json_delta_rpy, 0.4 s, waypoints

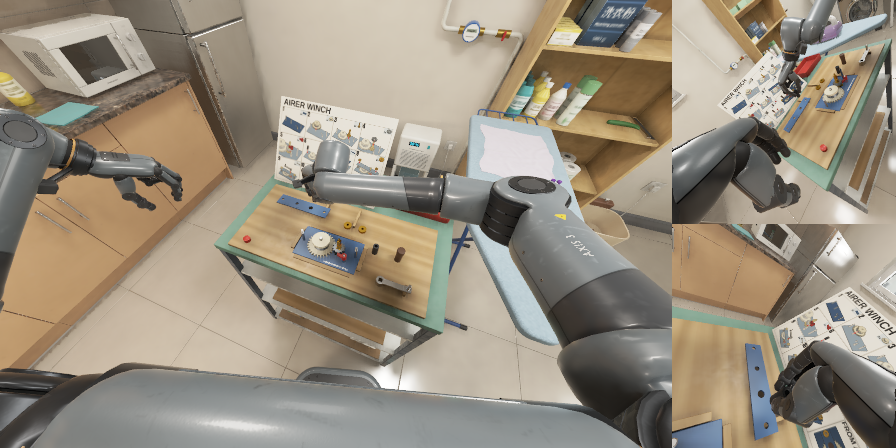R 624 115 114, 0 1 -100, 86 51 1, 9, tips 17 33 123, 24 57 125, 6 59 124, -13 42 57. L 459 441 233, 0 0 -100, -71 71 0, 38, tips 17 -19 124, 26 -74 125, 6 -74 124, -13 -40 67. Camera 125 6 615, 61 5 -79, 8 -100 0

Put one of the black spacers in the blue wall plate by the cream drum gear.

{"right": {"position": {"x": -112.2, "y": 24.1, "z": -3.9}, "rotation": {"roll": -0.1, "pitch": 0.6, "yaw": 0.0}, "grip": 0.00, "thumb": {"thumb_x": 1.0, "thumb_y": 9.0, "thumb_z": -2.3}, "index": {"index_x": 0.0, "index_y": -4.8, "index_z": -1.5}, "middle": {"middle_x": 0.0, "middle_y": -4.9, "middle_z": -2.0}, "ring": {"ring_x": 0.2, "ring_y": -0.7, "ring_z": 0.8}}, "left": {"position": {"x": 0.0, "y": 0.1, "z": -0.2}, "grip": 0.39, "thumb": {"thumb_x": 0.2, "thumb_y": -0.4, "thumb_z": 0.2}, "index": {"index_x": -0.1, "index_y": -0.3, "index_z": 0.0}, "middle": {"middle_x": 0.0, "middle_y": 0.2, "middle_z": 0.3}, "ring": {"ring_x": 0.0, "ring_y": 0.0, "ring_z": 0.1}}}
